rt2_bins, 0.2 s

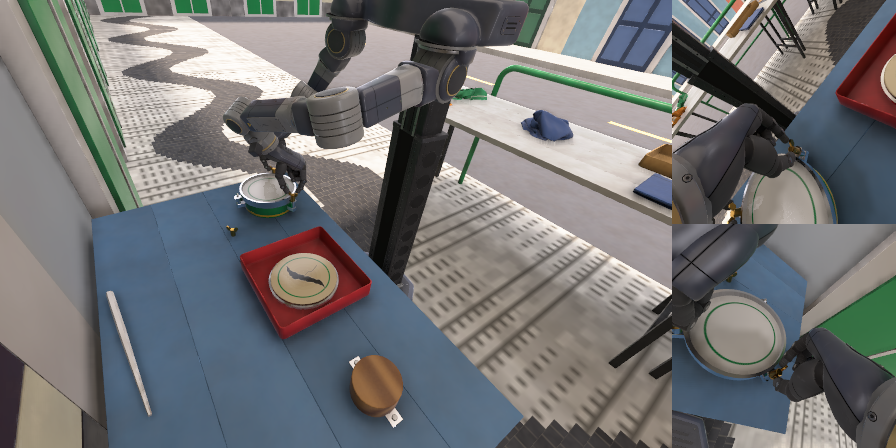R 376 -109 80, 0 1 -100, 100 -4 0, 8, tips 14 31 124, 15 63 125, 7 44 73, -10 40 64, -21 40 58. L 375 55 91, -1 0 -100, 96 -29 -1, 7, tips 15 -31 124, 15 -63 125, 6 -44 74, -10 -40 66, -22 -39 59. Base. Camera 639 747 577, -40 -66 -64, -88 47 7

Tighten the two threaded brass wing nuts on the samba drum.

0 128 128 128 126 128 109 238 128 128 128 128 128 128 128 128 128 128 128 128 128 128 128 136 129 134 129 127 171 226 128 129 128 128 127 128 128 128 128 128 128 128 128 128 128 128 128 128
